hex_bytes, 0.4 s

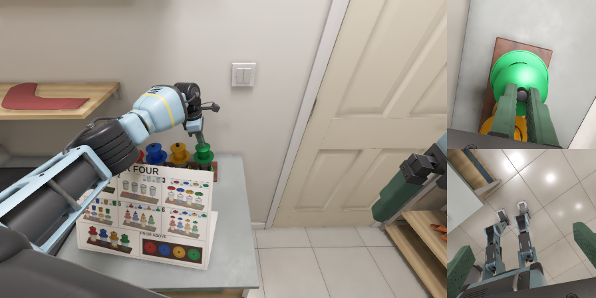R 255 206 102, 0 100 0, 92 0 -39, 110. L -86 450 574, 17 99 0, 2 0 -100, 12. Base. Head 15 40. Camera 620, 0 64 77, 100 0 0

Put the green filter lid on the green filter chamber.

8008008008008008000007FA7FF7F5800800800BEA800800800800800
